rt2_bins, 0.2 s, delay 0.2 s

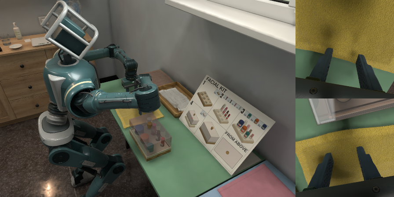R 354 -189 65, 0 0 -100, -100 -1 0, 42. L 357 -1 63, 2 1 -100, -100 -1 -2, 42. Base. Camera -47 -1016 823, 37 72 -59, 89 -45 1

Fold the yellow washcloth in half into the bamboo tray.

0 128 128 128 128 128 128 157 128 128 128 128 128 128 157 128 128 128
